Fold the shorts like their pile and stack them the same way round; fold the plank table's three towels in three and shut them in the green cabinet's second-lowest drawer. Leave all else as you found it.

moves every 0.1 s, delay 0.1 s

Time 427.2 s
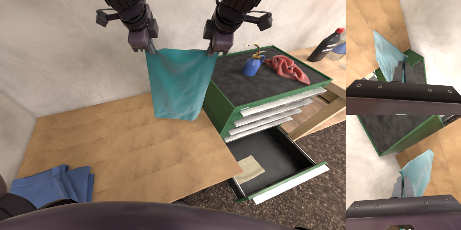C551 R531559364497585553493553415004e587502276 L481560368515585551508447585004e410507290 E506552

hold
hold
hold
hold
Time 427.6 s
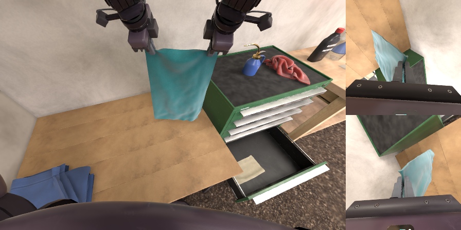C551 R531559364497585553493553415004e587502276 L481559368515585551508447585004e410507290 E506552

hold
hold
hold
hold
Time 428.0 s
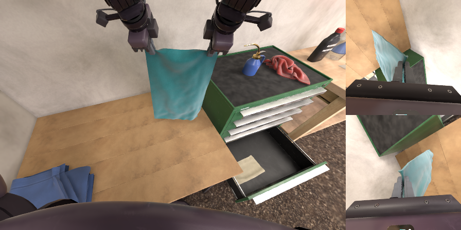C551 R531559364497585553493553415004e587502276 L481560368515585551508447585004e410507290 E506552

hold
hold
hold
hold
hold
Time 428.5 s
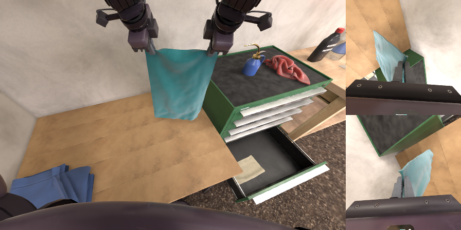C551 R531559364497585553493553415004e587502276 L481560368515585551508447585004e410507290 E506552

hold
hold
hold
hold
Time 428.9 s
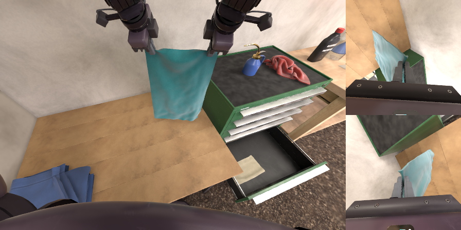C551 R531559364497585553493553415004e587502276 L481560368515585551508447585004e410507290 E506552

hold
hold
R500500498
R500505496499500500500 L500504497500500500500
R500510494 L500510495499500500500
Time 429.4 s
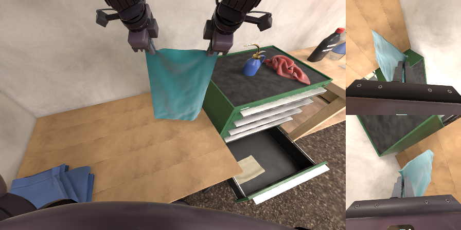C551 R531560364497585553493552415004e587502276 L481560368515585551508447585004e410507290 E506552

R500515493499500501500 L499515493498499500500
R500518491498500501500 L499519491498499500500
R500522488498500500500 L499522488498500500500
R499524484497500500500 L499523485497500500500
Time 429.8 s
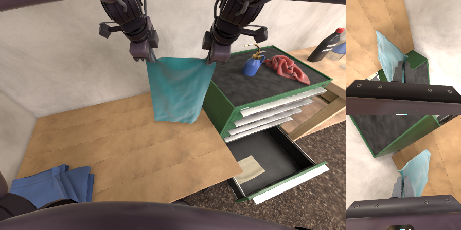C551 R531567361497586550492550414004e589504277 L480568365514586549508450586004e409510290 E506552

R498524480497500501500e506506501 L498524481497500500500e495506501
R498525477497499500500e506505500 L498525477497500500500
R498524474497499500500 L498524474498500500500
R497523471 L497523472498500501500
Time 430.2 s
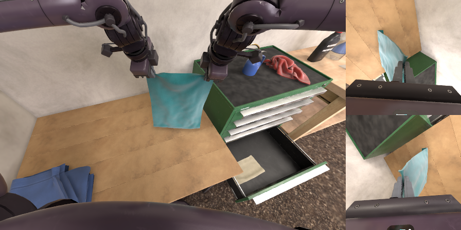C551 R530578352496589546493546412004e592506277 L480579357514588545508454588004e405513290 E506552

R497522470498500500500 L497522470497499501500
R498522469497500500500 L497522469497499500500
R498522468496500501500 L498522468497500500500
R497522469497500501500e504504501 L497521468497500500500e494505499
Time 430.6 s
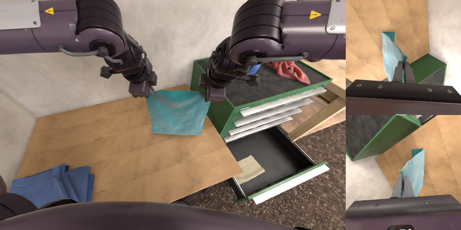C551 R529589339496590543492543410004e596509277 L478589344514590542508457590004e401516290 E506552

R497522469497500500500e501503502 L497522469497500500500e496504499
R497523469497500500500e501505504 L497523470497500500500
R497524471496500500500e501507505 L498524471496500501500
R498525473495500500500e500508507 L498524472495500501500
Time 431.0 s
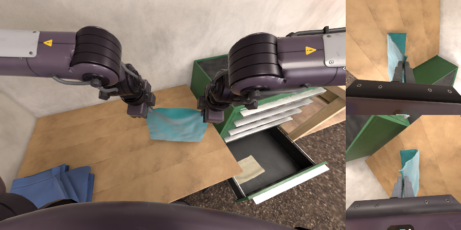C551 R528599326495592539492539408004e597512278 L477599331513592538508461592004e398519289 E506552

R498525473495500501500e499509507 L498525473495500500500
R497525473495499501500 L498526473495500500500
R497525473495499500500 L497525473495500501500
R498526472495500500500 L497525473495500501500
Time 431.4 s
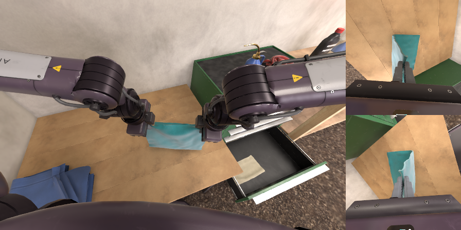C551 R526610315495594533492532406004e597515280 L476611319513594531508468594004e398522291 E506552

R498526473495500501500 L498526473495500500500
R498526473495500501500 L498526473495500500500
R498526473494500501500e493510510 L498525473495500501500
R498526472493500500500e492513512 L498525472494500501500
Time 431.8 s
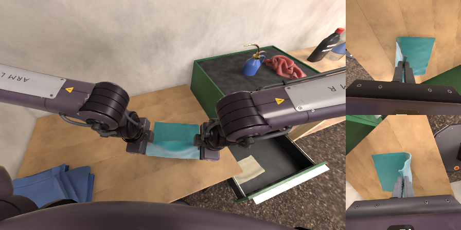C551 R526622303494597526492525404004e595520285 L475622308512596524508475596004e399528294 E506552

R497525472493500501500e494516511 L498525472493500500500
R497525472493500501500e495517511 L498525473492500500500
R497523474493500501500 L498523474493500501500
R498521476493500501500 L498521476494500501500
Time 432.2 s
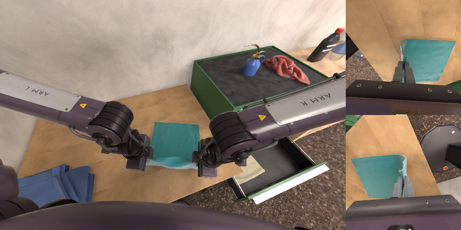C551 R524634291493599515491515401004e592527290 L474634296511598514508485599004e401534298 E506552

R499517480494500501500 L498518480494500500500e504510504
R499514483496500500500 L499514483495500500500e502508503
R499512486497500500500 L499511486496500500500e504508503
R499509488497500500500 L499509488497500501500e503507504
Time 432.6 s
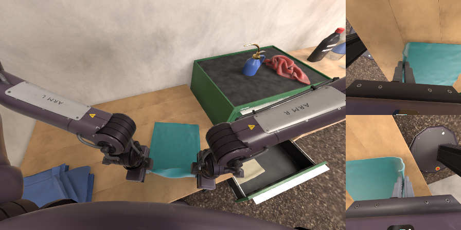C551 R524641283493599508491507401004e590533294 L474641288511599506508493599004e403538301 E506552

R500505493 L499505493
L500501497499500500500
R500499499
hold
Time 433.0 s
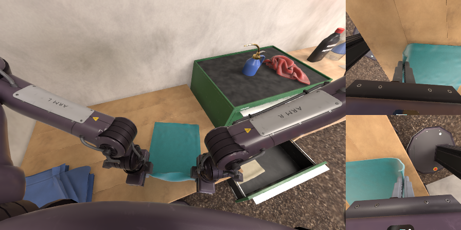C551 R524644281493600506491505401004e589536295 L473644286510599504508495600004e404540302 E506552

hold
hold
R500500500
hold
hold
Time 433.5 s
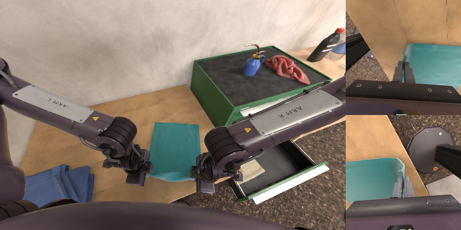C551 R524644281493600506491505401004e589535295 L473644286510599504508495600004e404540302 E506552

hold
R501498503498500501500 L501498503498500500500
R502497508495499501500 L502497507496500500500
R503497512493499501500 L503497510494499501500
R503498515492499501500 L503497513492499501500
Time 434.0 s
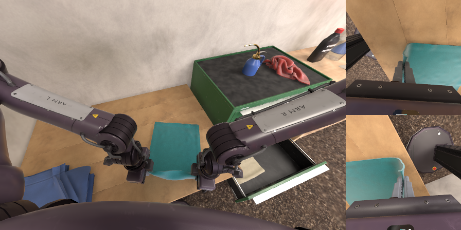C551 R524643283492600503492502400004e591535294 L474643288510599501508498600004e403540301 E506552

R503498517491498501500 L503498515491499501500
R503499518491498501500 L503500517490499501500
R503502519490499501500e496501502 L502503518490499501500
R502505519490500500500 L501505518490499500500
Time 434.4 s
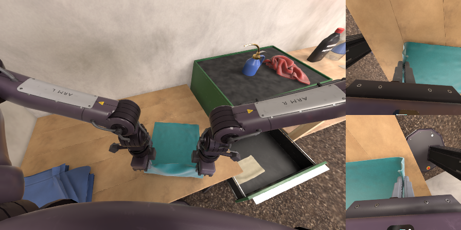C551 R525642291491599489494489401004e595535292 L475642294509599488507511599004e403540301 E506552

R501508519490500500500 L501508518490500500500
R501510518490500501500 L501510518490500501500
R501512518490500501500 L502511519490500501500
R502513518490500501500 L502512518491500501500e520507511
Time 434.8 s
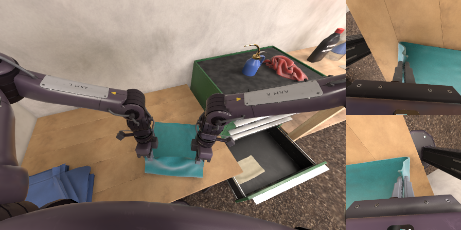C551 R526646300490596474495473404004e591538294 L475646303508596473506527596004e408542304 E506552

R502513517491500501500 L501513517491500501500e523508511
R501514517491500500500 L501514517491500500500e525509511
R501517517490500500500 L501516517491500500500e527513511
R501519517491500501500 L501518517491500501500
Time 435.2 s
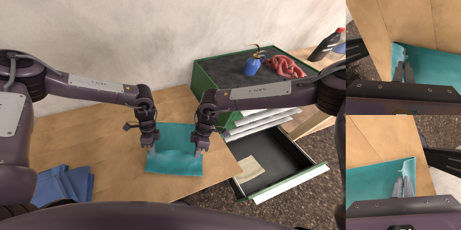C551 R526652308489591460495459409004e582543299 L476652311507591459506541591004e416545309 E506552

R502519515492500501500e474527509 L501519515491500501500
R502517513492500500500e471531508 L502518514492500501500
R501514510494500500500e473527505 L502514510494500501500e527522503
R500510507496500500500 L501510506496500500500
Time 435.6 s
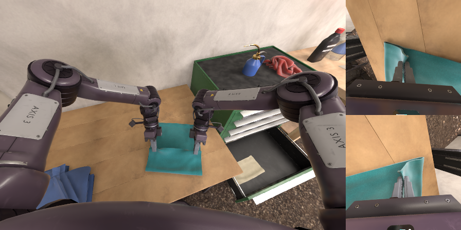C552 R527661315489584447495447416004e571554302 L476661318507584447505553585004e430553313 E506552

R500505502 L500505503
hold
hold
hold
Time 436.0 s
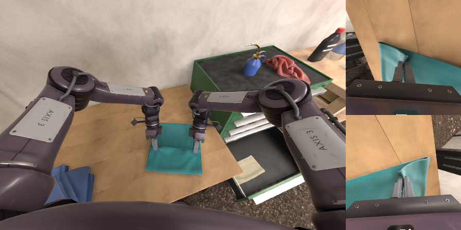C552 R527664317489582444495444418004e566558303 L477663321507582444505556583004e434557313 E506552

hold
hold
R500499499499500500518 L500499498500500500518
L500499498
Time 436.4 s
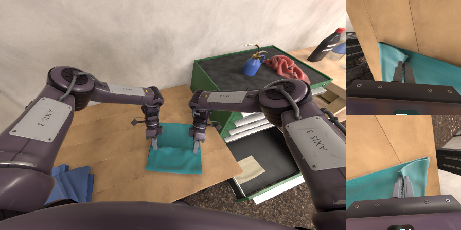C552 R527664318489582444495444418004e565558303 L476663321507583444505556583004e434557313 E506552

R500500498500500500500
R501500498
hold
hold
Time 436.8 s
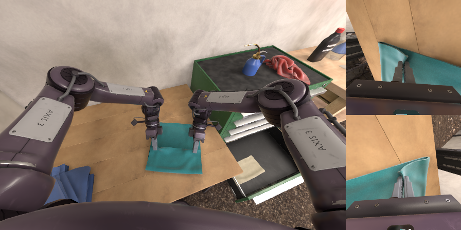C551 R527664318489582444495443418004e565559303 L477663321507583444505556583004e434557313 E506552

hold
hold
hold
hold
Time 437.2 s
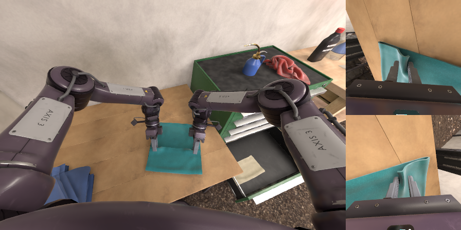C552 R527664318489582444495443418022e565558303 L477663321507583444505556583022e434557313 E506552

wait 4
R500499498501500500500 L500499499501500500500
R500499499503500500500 L500500500503500500500
R501499501506500500500 L499500500505500500500
R501499502508500499500 L499500501507500500500
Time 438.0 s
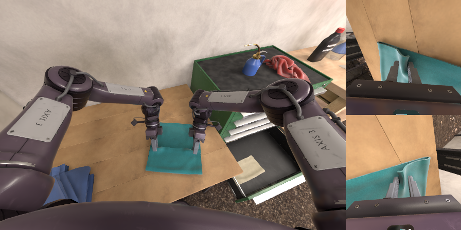C552 R527664318489584447495446416022e566558303 L477664321507584446506553584022e433557313 E506552

R501499503509500499500 L500499503509500500500
R501500504511500500500 L501499505511500499500
R501500505512500500500 L500500506512500499500
R501500506512500499500 L500500506512499499500
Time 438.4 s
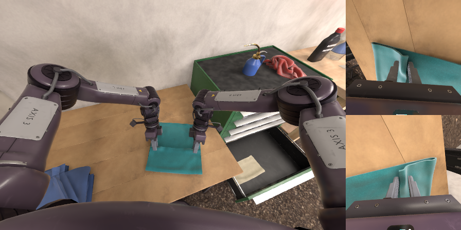C552 R527664320489591460495459409022e574555302 L476664323507591459506540591022e426555312 E506552

R500500507512500499500 L501500506512499499500
R500501507512501499500 L500501507512500500500
R501501508512501499500 L501501508512500500500
R501500510512500499500 L501500510512500499500
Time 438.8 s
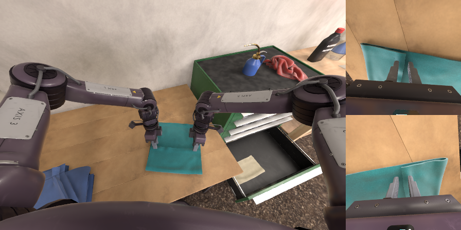C551 R527664324491597477494477403022e580553300 L477664327508597477506523597022e420553310 E506552

R501499513512500500500 L501499513512501499500
R501498517511500500500 L501499517511500499500
R502496521510500499500 L501497521510500499500
R502494524507500499500e494495503 L502494524507500500500
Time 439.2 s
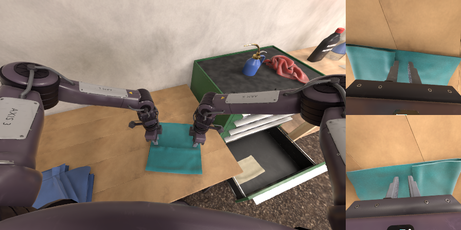C551 R527664331491599494494494400022e584552299 L477664334509599494506506600022e417552309 E506552

R502491526504500500500e490494504 L502490526504500500500e509494503
R503488527502500500500 L502487527e513493504
R502485526 L502485527e513495504
R502484525 L502485524e513496504
